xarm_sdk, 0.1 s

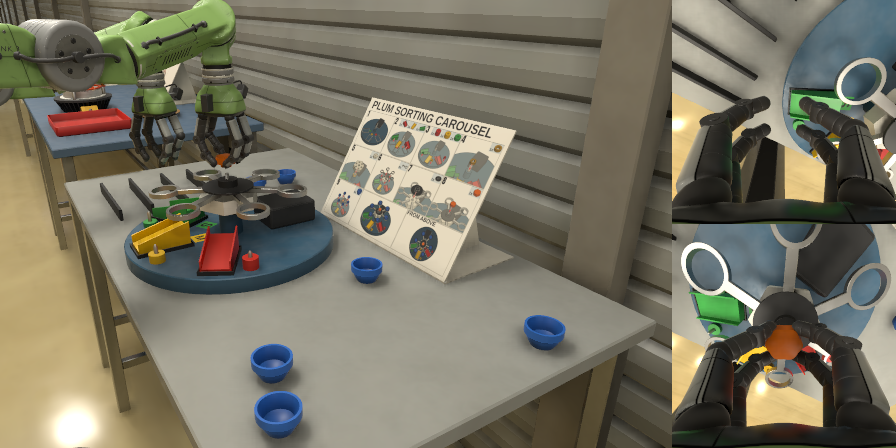R 534 1 187, 0 0 -100, 58 -81 0, 16, tips 19 -15 145, 18 17 145, -18 14 145, -18 -15 145. L 455 198 162, 0 0 -100, 51 -86 0, 31, tips 19 24 147, 18 -23 146, -18 -24 147, -18 23 147. Base. Camera 159 -1019 489, 49 78 -39, 85 -53 0
right.set_servo_cartesian([533.7, 0.9, 186.8, 179.9, 0.0, 35.7])
right.set_gripper_position(106)
right.move_thumb(19.1, -15.1, 145.2)
right.move_index(18.4, 16.7, 145.4)
right.move_middle(-18.4, 14.3, 145.0)
right.move_ring(-18.4, -15.0, 145.0)
left.set_servo_cartesian([455.0, 198.0, 162.5, -179.9, 0.1, 30.8])
left.set_gripper_position(210)
left.move_thumb(18.7, 23.9, 147.0)
left.move_index(18.4, -23.3, 146.3)
left.move_middle(-18.4, -23.8, 146.8)
left.move_ring(-18.4, 23.4, 146.7)
base.move(0.0, 0.0, 0.0)

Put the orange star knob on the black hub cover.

right.set_servo_cartesian([533.5, 1.1, 187.0, 179.9, 0.0, 36.2])
right.set_gripper_position(2)
right.move_thumb(18.0, 5.0, 135.0)
right.move_index(19.4, -13.2, 129.9)
right.move_middle(-17.4, -12.1, 131.5)
right.move_ring(-17.4, 11.2, 131.8)
left.set_servo_cartesian([455.0, 198.1, 162.4, -179.9, 0.0, 30.8])
left.set_gripper_position(212)
left.move_thumb(18.7, 24.5, 146.9)
left.move_index(18.4, -23.6, 146.4)
left.move_middle(-18.4, -23.7, 146.5)
left.move_ring(-18.4, 23.0, 146.3)
base.move(-0.2, 0.0, 0.0)
